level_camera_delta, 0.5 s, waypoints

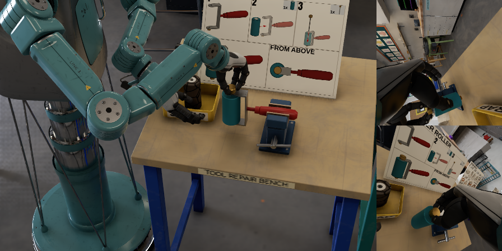R 63 1077 1270, 1 100 0, 77 -1 64, 16, tips 11 30 124, 24 62 125, 7 61 125. L -42 1126 1241, 73 65 21, -28 0 96, 66, tips 15 -6 124, 21 -87 126, 4 -88 126. Base. Camera 1245, -3 69 72, 100 5 0

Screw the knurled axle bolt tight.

R501500501501519501485t511517496i498489497m499492497 L500500500500500500501t500500500i500499500m500500500 B500500500
